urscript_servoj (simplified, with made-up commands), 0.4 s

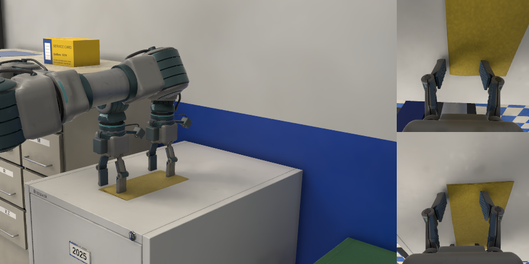R joints 114 9 -116 64 110 -71 50, 640 -44 17, 1 2 -100, -1 -100 -2, 58. L joints 100 11 -93 97 85 -88 86, 468 -41 16, 0 2 -100, 0 -100 -2, 58. Torso joints 167. Base. Camera -285 -963 443, 74 63 -24, 65 -76 3
right: servoj([1.9858, 0.1645, -2.0251, 1.1174, 1.9220, -1.2472, 0.8696])
right: rq_move(101)
left: servoj([1.7514, 0.1952, -1.6173, 1.7010, 1.4918, -1.5396, 1.5054])
left: rq_move(100)
set_torso([0.167])
set_base([0.000, 0.000, 0.0000])

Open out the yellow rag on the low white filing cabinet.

right: servoj([1.9790, 0.1608, -2.0249, 1.1097, 1.9199, -1.2451, 0.8674])
left: servoj([1.7485, 0.1979, -1.6172, 1.6992, 1.4893, -1.5366, 1.5010])
set_base([0.000, 0.000, -0.0002])
